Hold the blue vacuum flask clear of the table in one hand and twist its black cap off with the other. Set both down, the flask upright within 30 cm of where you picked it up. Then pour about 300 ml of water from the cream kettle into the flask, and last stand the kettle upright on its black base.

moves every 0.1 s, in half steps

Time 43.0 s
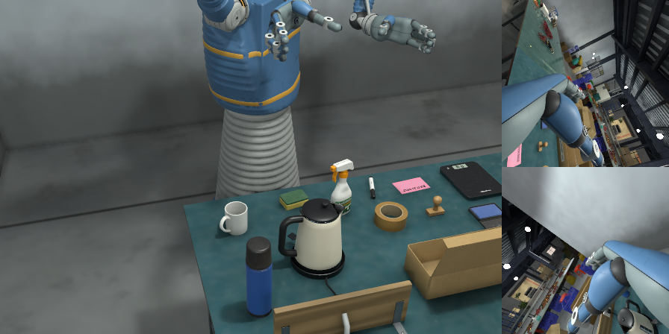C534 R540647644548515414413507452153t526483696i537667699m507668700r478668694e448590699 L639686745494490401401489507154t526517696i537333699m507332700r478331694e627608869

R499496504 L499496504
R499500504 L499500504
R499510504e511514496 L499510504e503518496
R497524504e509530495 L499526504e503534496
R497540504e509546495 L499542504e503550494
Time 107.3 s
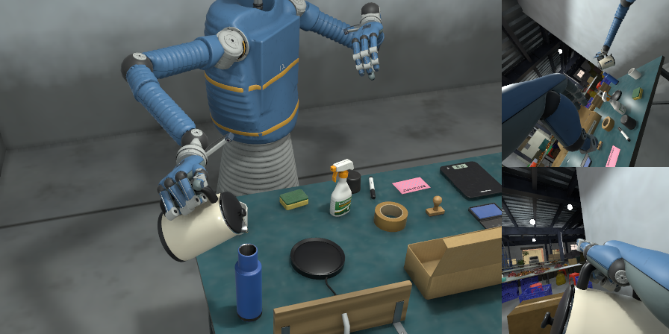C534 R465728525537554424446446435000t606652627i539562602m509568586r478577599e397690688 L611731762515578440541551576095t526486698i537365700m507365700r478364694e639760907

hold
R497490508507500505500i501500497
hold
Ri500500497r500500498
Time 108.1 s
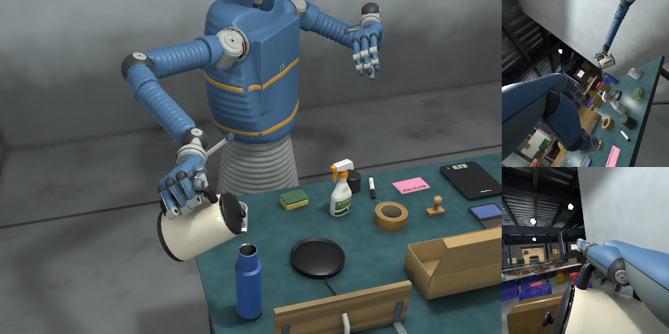C534 R465728525536555425447446435000t606652627i539561597m509568586r478576599e398690688 L611731762515578440541551576095t526486698i537365700m507365700r478364694e639760907

R495492507
hold
hold
R495492503503504507500r500500498
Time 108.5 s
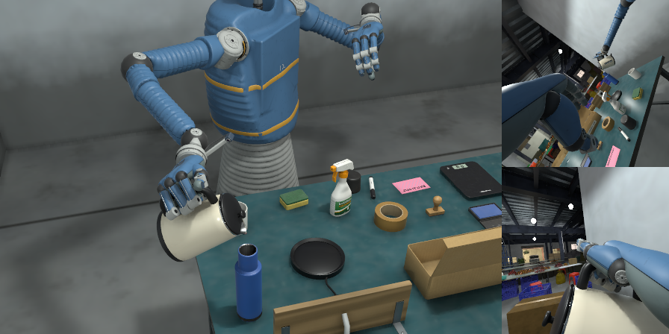C534 R465728525536555425447446435000t606652627i539561596m509568586r478576598e397690688 L611731762515578440541551576095t526486698i537365700m507365700r478364694e639760907

R494494499501506508500i501501499
R495496495498510512500
R495496493498510512500
R499496494498510514500i500501499r500500498
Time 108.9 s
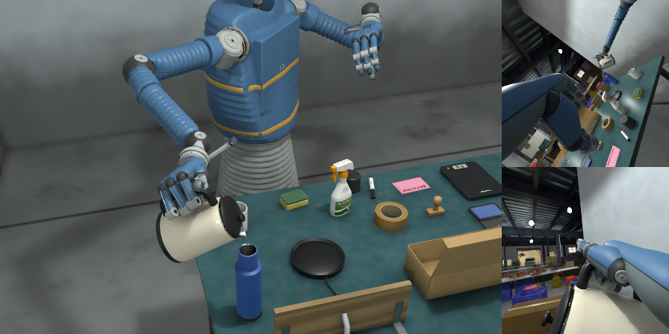C534 R464728523531553421447441439000t606652627i540562596m509568586r478575598e399692686 L611731762515578440541551576095t526486698i537365700m507365700r478364694e639760907

R499494496499508516500
R504490499501506516500
R508486501506504515500i500501499r499501498
R510484502507502515500
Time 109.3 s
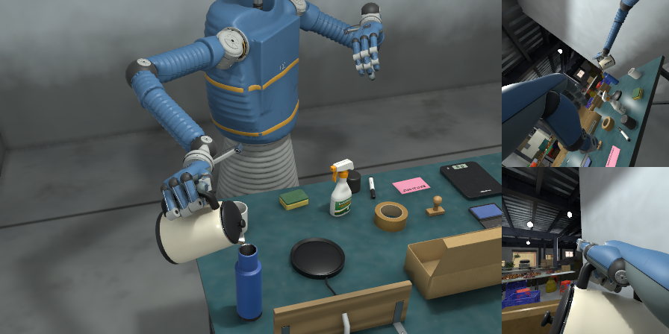C534 R464729522524553419449436443000t606652627i540562595m509568586r478575597e402694684 L611731762515578440541551576095t526486698i537365700m507365700r478364694e639760907

R510482504508500514500
R505486505508500512500i500501499
hold
hold
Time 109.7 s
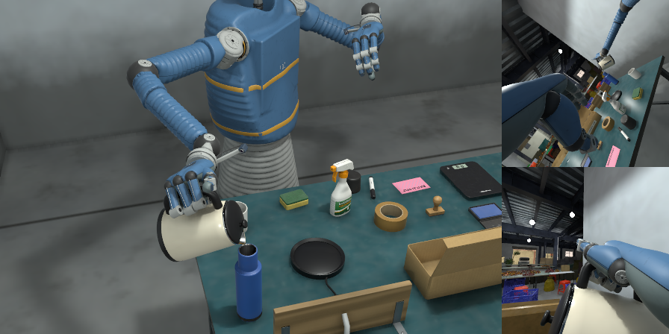C534 R466728521521555419452434442000t606652627i540563595m509568586r477575597e403694683 L611731762515578440541551576095t526486698i537365700m507365700r478364694e639760907

Ri500501499
Rr500501498
hold
Ri500502499
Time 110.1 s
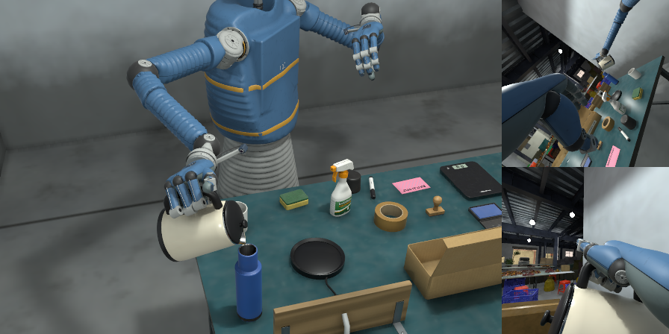C534 R466728521521555419452434443000t606652627i540563594m509568586r477575597e403694683 L611731762515578440541551576095t526486698i537365700m507365700r478364694e639760907

hold
hold
hold
hold
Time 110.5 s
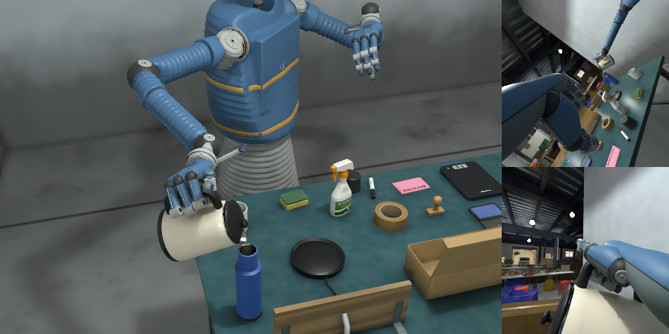C534 R466728521521555419452434443000t606652627i540564594m509569586r477575597e403694683 L611731762515578440541551576095t526486698i537365700m507365700r478364694e639760907

R497488506r500501498
hold
hold
hold
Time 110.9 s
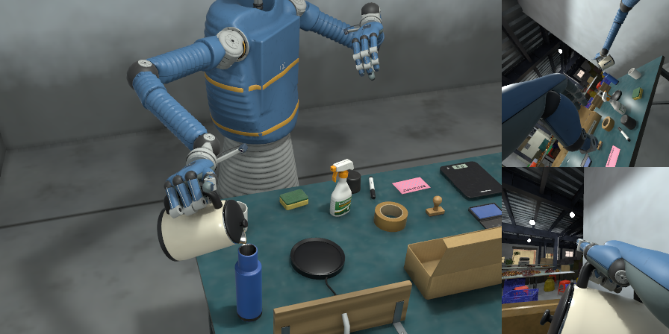C534 R466728521521555419452434443000t606652627i540564594m509569586r478574596e403695683 L611731762515578440541551576095t526486698i537365700m507365700r478364694e639760907

hold
hold
hold
hold
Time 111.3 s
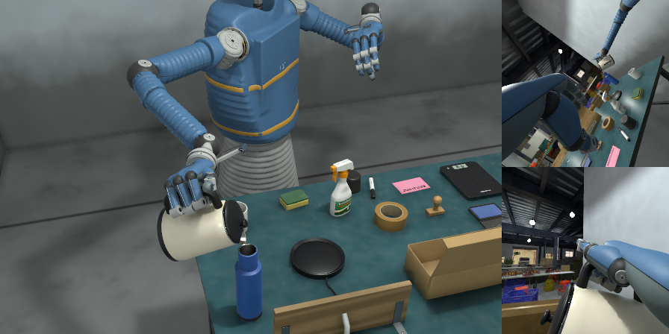C534 R466728521521555419452434443000t606652627i540564594m509569586r478574596e403695683 L611731762515578440541551576095t526486698i537365700m507365700r478364694e639760907

hold
hold
hold
hold
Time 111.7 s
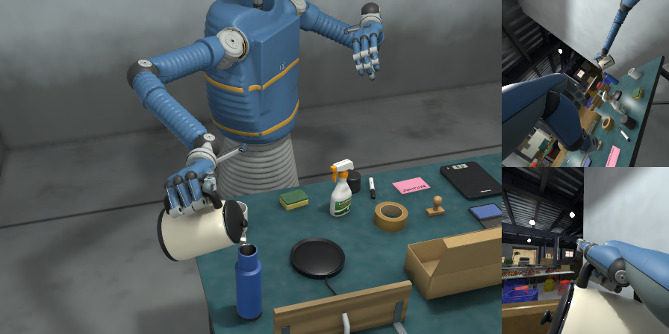C534 R466728521521555419452434443000t606652627i540564594m509569586r478574596e403695683 L611731762515578440541551576095t526486698i537365700m507365700r478364694e639760907

hold
hold
hold
hold
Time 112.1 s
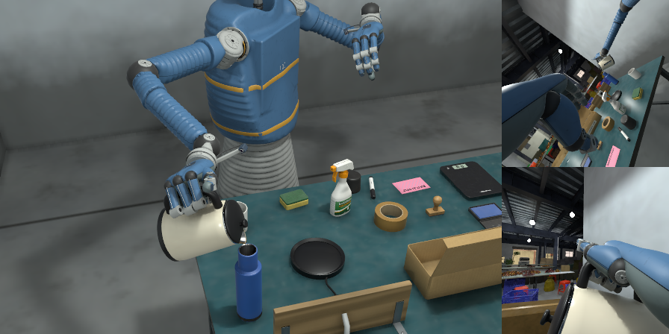C534 R466728521521555419452434443000t606652627i540564594m509569586r478574596e403695683 L611731762515578440541551576095t526486698i537365700m507365700r478364694e639760907

hold
hold
hold
hold
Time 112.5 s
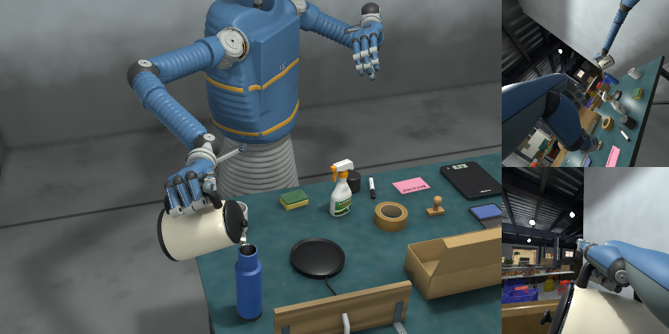C534 R466728521521555419452434443000t606652627i540564594m509569586r478574596e403695683 L611731762515578440541551576095t526486698i537365700m507365700r478364694e639760907

R501488506507500507500
R503486505506500511500
R508486503508500514500
R508486503508500514500
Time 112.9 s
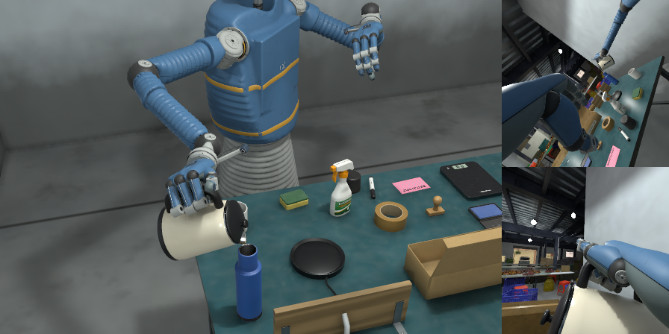C534 R466727521520555419454432442000t606652627i540564594m509569586r478574596e403695683 L611731762515578440541551576095t526486698i537365700m507365700r478364694e639760907

R506486503508500514500
R503486505506500513500
R503484505506500511500r500501498
R503486507506500511500
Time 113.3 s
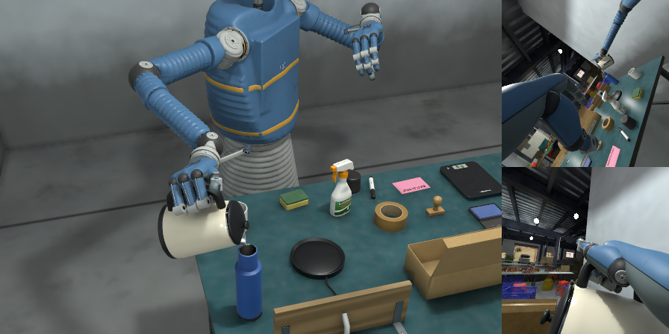C534 R468727520517557419458430442000t606652627i540564594m509569586r478574596e404695682 L611731762515578440541551576095t526486698i537365700m507365700r478364694e639760907

R503486505507500509500
R503488505507500509500
R503488505507500507500
R503488507507500507500
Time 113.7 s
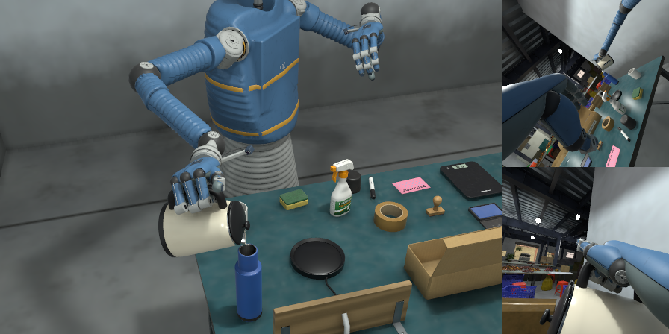C534 R468726520515557420460429442000t606652627i540564594m509569586r478574596e404696682 L611731762515578440541551576095t526486698i537365700m507365700r478364694e639760907

R501488506507500507500
R501488506507500507500
R501488506507500507500
hold
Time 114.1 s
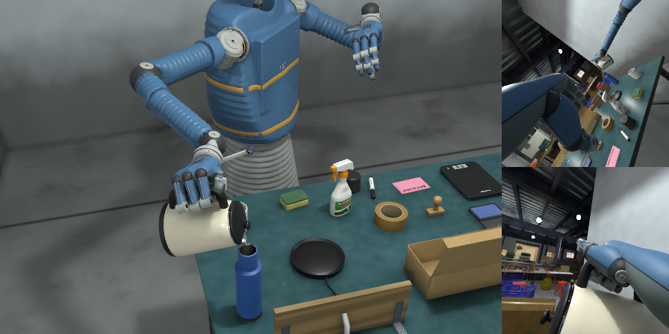C534 R469726520514558420461429442000t606652627i540564594m509569586r478574596e405696681 L611731762515578440541551576095t526486698i537365700m507365700r478364694e639760907

hold
R499490506507500505500
Rr500501498
hold
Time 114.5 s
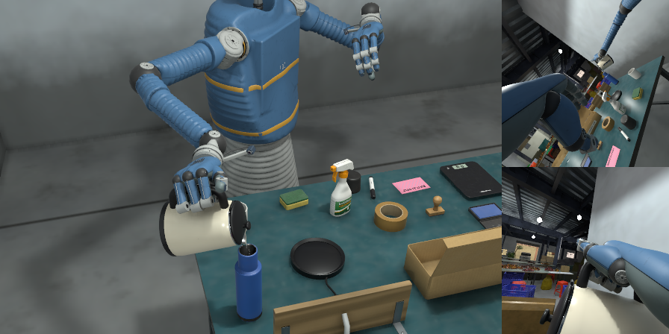C534 R469726520514558420462428442000t606652627i540564594m509569586r478574596e405696681 L611731762515578440541551576095t526486698i537365700m507365700r478364694e639760907

R499490508507502505500
hold
hold
R497490506
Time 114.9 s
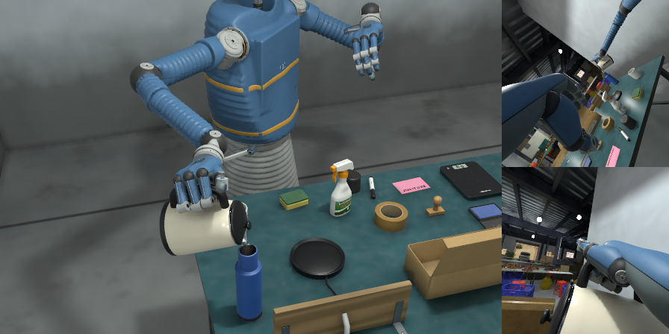C534 R469726520513558420462428442000t606652627i540564594m509569585r478574596e405696681 L611731762515578440541551576095t526486698i537365700m507365700r478364694e639760907

hold
hold
hold
hold
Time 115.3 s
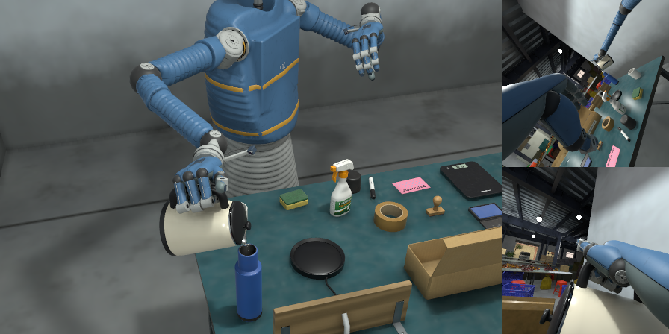C534 R469726520513558420462428442000t606652627i540564594m509569585r478574596e405697681 L611731762515578440541551576095t526486698i537365700m507365700r478364694e639760907

hold
hold
hold
hold
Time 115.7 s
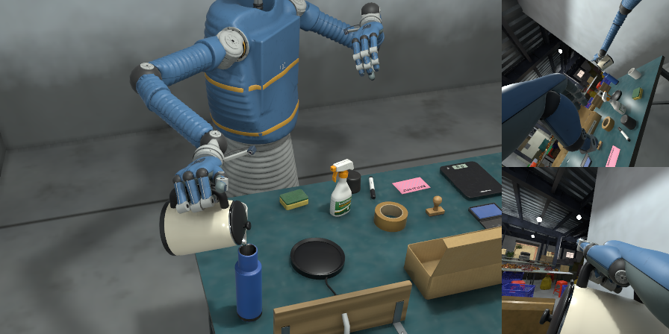C534 R469726520513558420462428442000t606652627i540564594m509569585r478574596e405697681 L611731762515578440541551576095t526486698i537365700m507365700r478364694e639760907

hold
hold
hold
hold
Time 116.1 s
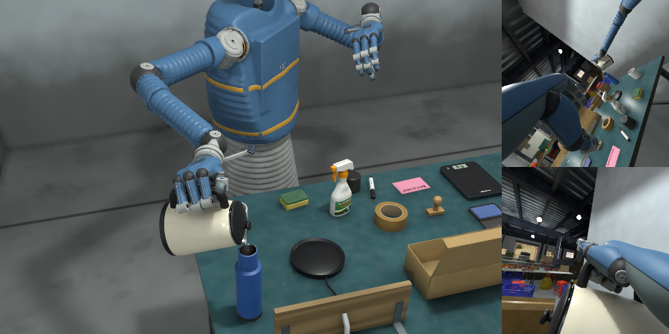C534 R469726520513558420462428442000t606652627i540564594m509569585r478574596e405697681 L611731762515578440541551576095t526486698i537365700m507365700r478364694e639760907

hold
hold
hold
hold
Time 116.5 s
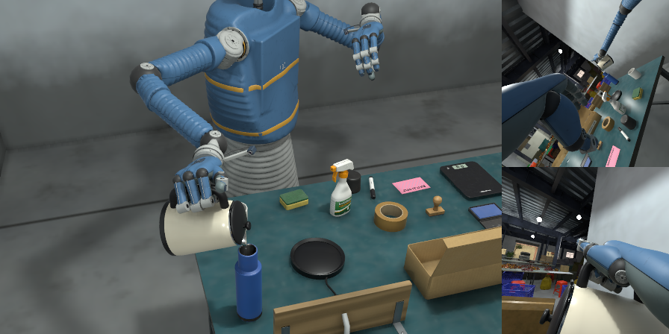C534 R469726520513558420462428442000t606652627i540564594m509569585r478574596e405697681 L611731762515578440541551576095t526486698i537365700m507365700r478364694e639760907

hold
hold
hold
hold
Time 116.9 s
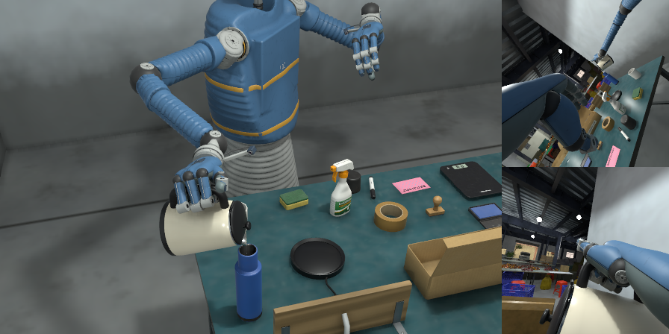C534 R469726520513558420462428442000t606652627i540564594m509569585r478574596e405697681 L611731762515578440541551576095t526486698i537365700m507365700r478364694e639760907

hold
hold
R497490506507500505500
R499490506507498507500
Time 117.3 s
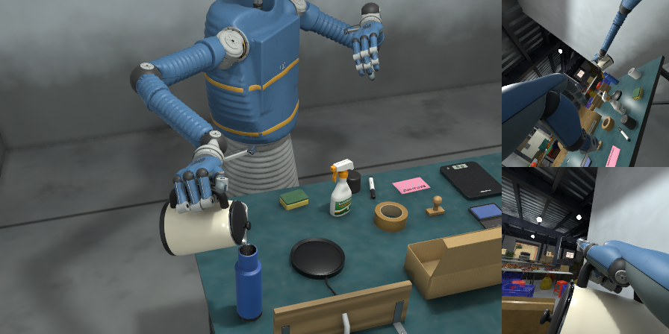C534 R469726520513558420462428442000t606652627i540564594m509569585r478574596e405697681 L611731762515578440541551576095t526486698i537365700m507365700r478364694e639760907

hold
R499488506507498507500
hold
R499488506507498507500
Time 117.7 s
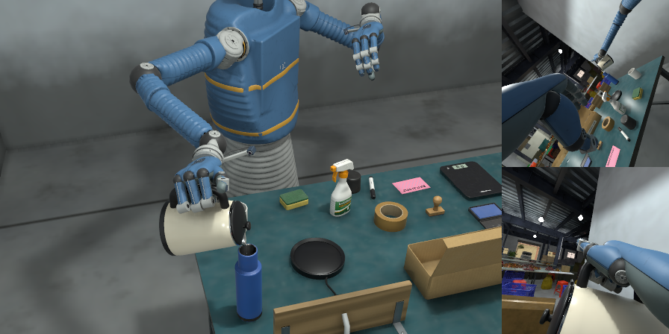C534 R470726520513559420463428441000t606652627i540564594m509569585r478574596e405696681 L611731762515578440541551576095t526486698i537365700m507365700r478364694e639760907

R499490506507500507500
R499490506507500507500
R499490506507500507500
R501488504507500507500
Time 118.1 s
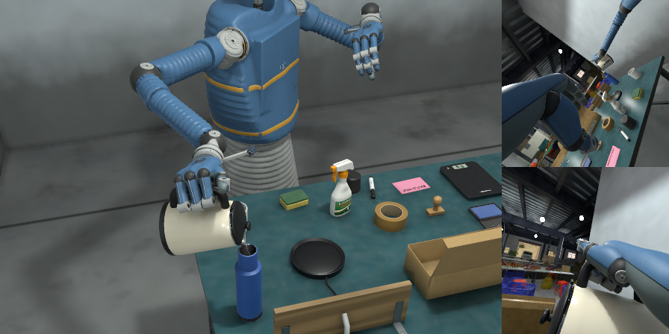C534 R470726520513559420465427441000t606652627i540564594m509569585r478574596e405696681 L611731762515578440541551576095t526486698i537365700m507365700r478364694e639760907

R501488506507500507500
R501488506507500507500
R501488506
R501488506507500507500
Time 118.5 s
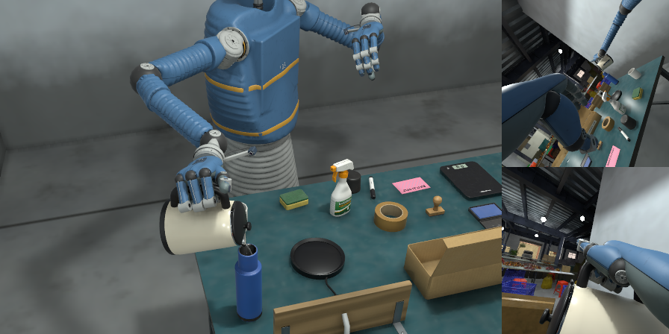C534 R470725520512559420466427441000t606652627i540564594m509569585r478574596e405697681 L611731762515578440541551576095t526486698i537365700m507365700r478364694e639760907

R501488506
R501488506507502507500
R499488506507502507500
R501488506507500507500
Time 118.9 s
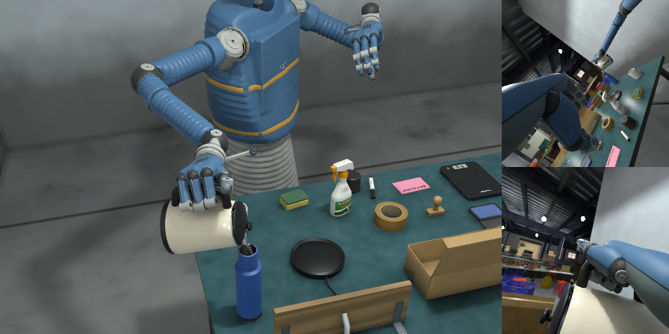C534 R471725520511560420467427441000t606652627i540564594m509569585r478574596e406697681 L611731762515578440541551576095t526486698i537365700m507365700r478364694e639760907

R499488506507500507500
R501488506507500507500
hold
hold
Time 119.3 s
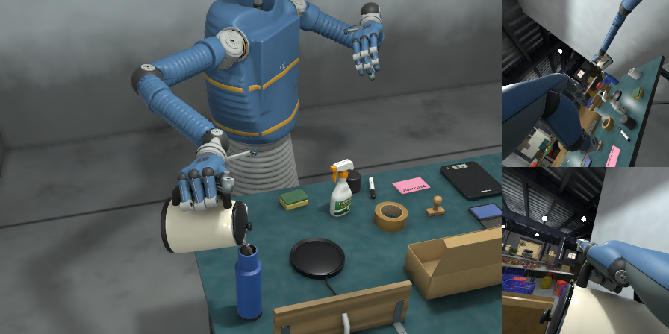C534 R471725519510560421468426440000t606652627i540564594m509569585r478574596e406697680 L611731762515578440541551576095t526486698i537365700m507365700r478364694e639760907

R497490506507500505500
hold
hold
hold
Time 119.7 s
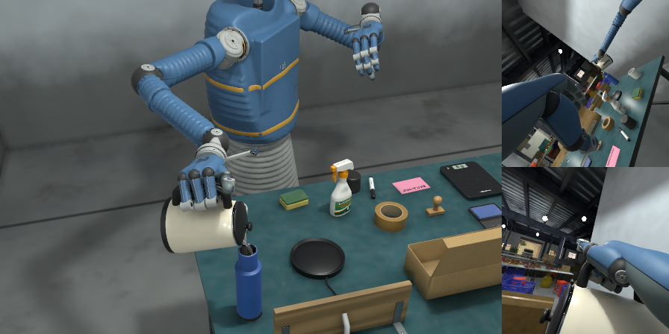C534 R471725519510560421468426440000t606652627i540564594m509569585r478574596e406697680 L611731762515578440541551576095t526486698i537365700m507365700r478364694e639760907

hold
hold
hold
hold
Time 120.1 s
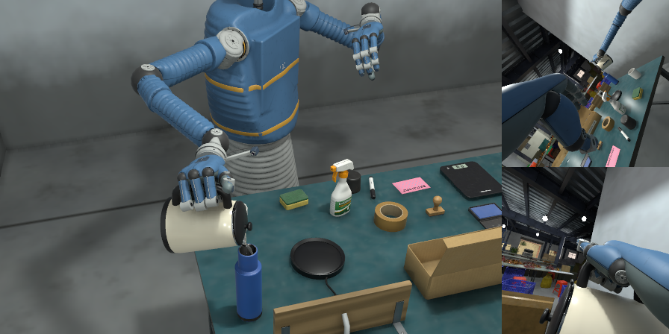C534 R471725519510560421468426440000t606652627i540564594m509569585r478574596e406697680 L611731762515578440541551576095t526486698i537365700m507365700r478364694e639760907

hold
hold
hold
hold
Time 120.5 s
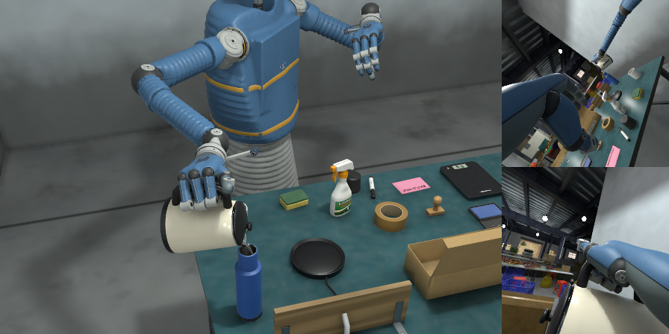C534 R471725519510560421468426440000t606652627i540564594m509569585r478574596e406697680 L611731762515578440541551576095t526486698i537365700m507365700r478364694e639760907

hold
hold
hold
hold
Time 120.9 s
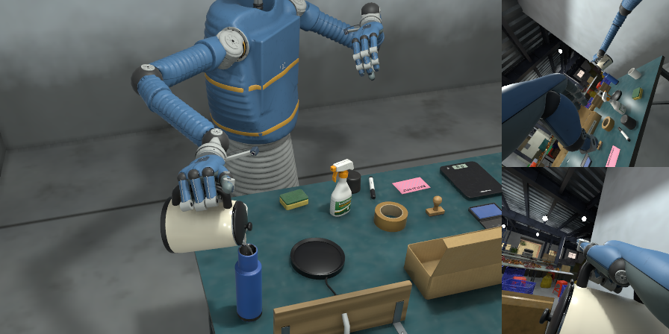C534 R471725519510560421468426440000t606652627i540564594m509569585r478574596e406697680 L611731762515578440541551576095t526486698i537365700m507365700r478364694e639760907

hold
hold
hold
hold
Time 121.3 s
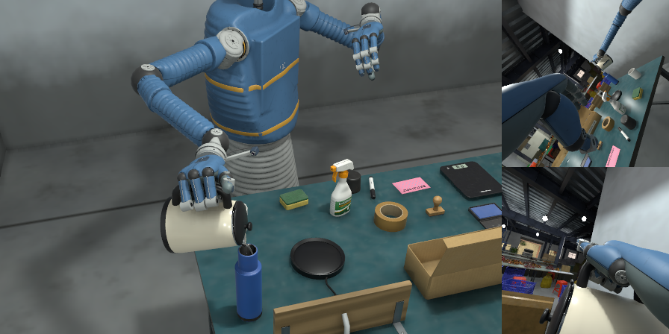C534 R471725519510560421468426440000t606652627i540564594m509569585r478574596e406697680 L611731762515578440541551576095t526486698i537365700m507365700r478364694e639760907

hold
hold
hold
hold
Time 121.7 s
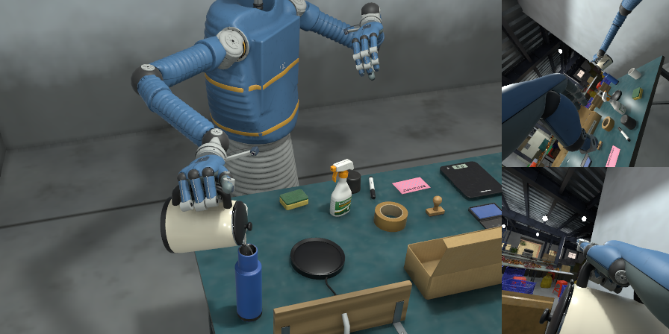C534 R471725519510560421468426440000t606652627i540564594m509569585r478574596e406697680 L611731762515578440541551576095t526486698i537365700m507365700r478364694e639760907

hold
hold
hold
hold
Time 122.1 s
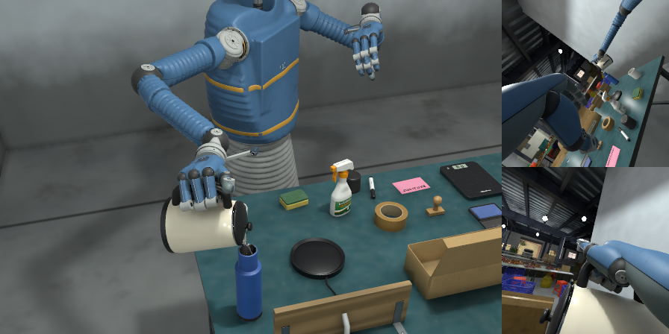C534 R471725519510560421468426440000t606652627i540564594m509569585r478574596e406697680 L611731762515578440541551576095t526486698i537365700m507365700r478364694e639760907

hold
hold
hold
hold
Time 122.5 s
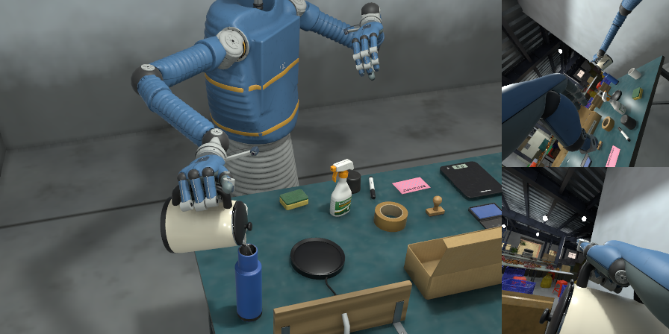C534 R471725519510560421468426440000t606652627i540564594m509569585r478574596e406697680 L611731762515578440541551576095t526486698i537365700m507365700r478364694e639760907

hold
hold
hold
hold
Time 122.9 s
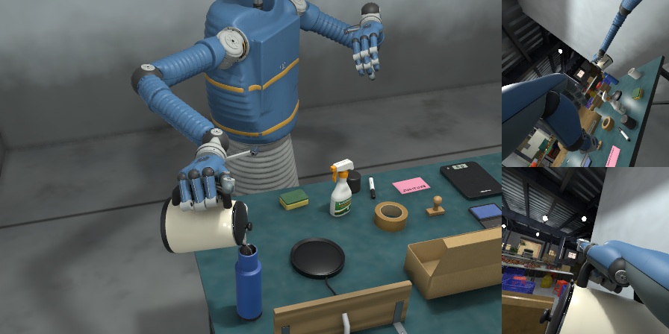C534 R471725519510560421468426440000t606652627i540564594m509569585r478574596e406697680 L611731762515578440541551576095t526486698i537365700m507365700r478364694e639760907

hold
hold
hold
hold
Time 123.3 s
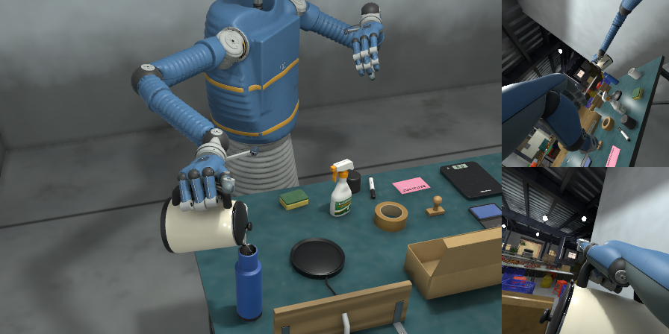C534 R471725519510560421468426440000t606652627i540564594m509569585r478574596e406697680 L611731762515578440541551576095t526486698i537365700m507365700r478364694e639760907

hold
hold
hold
hold
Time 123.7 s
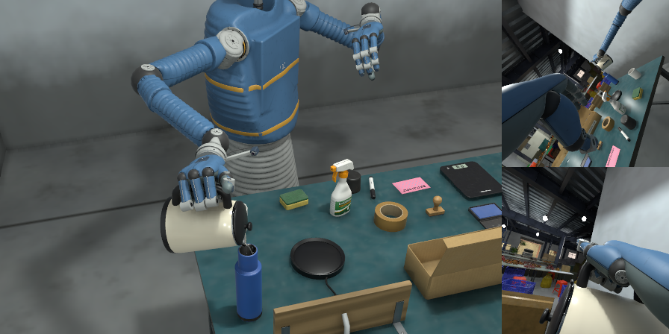C534 R471725519510560421468426440000t606652627i540564594m509569585r478574596e406697680 L611731762515578440541551576095t526486698i537365700m507365700r478364694e639760907

hold
hold
hold
hold
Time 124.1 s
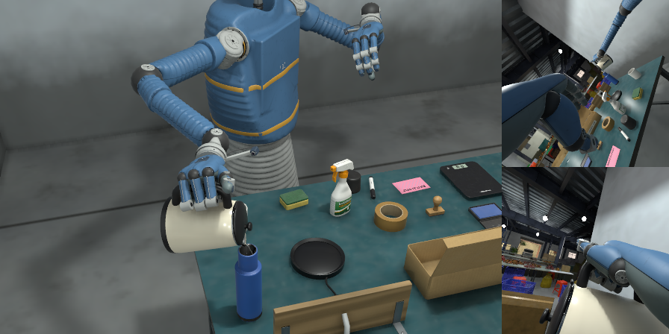C534 R471725519510560421468426440000t606652627i540564594m509569585r478574596e406697680 L611731762515578440541551576095t526486698i537365700m507365700r478364694e639760907

hold
R501490508505500507500
R503488509505500509500
R505488507
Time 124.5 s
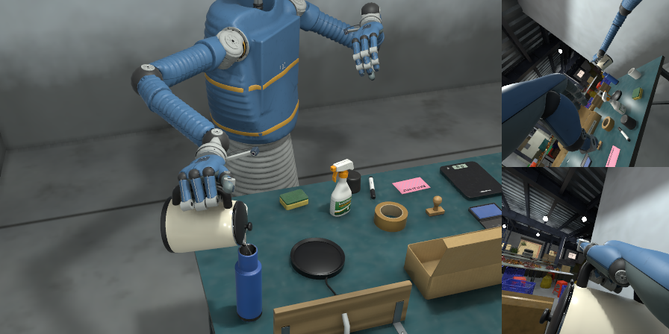C534 R472725520509560421469426440000t606652627i540564594m509569585r478574596e406697680 L611731762515578440541551576095t526486698i537365700m507365700r478364694e639760907

R505488507507502509500
R505490507507502509500
R503490507
R503488507505500509500
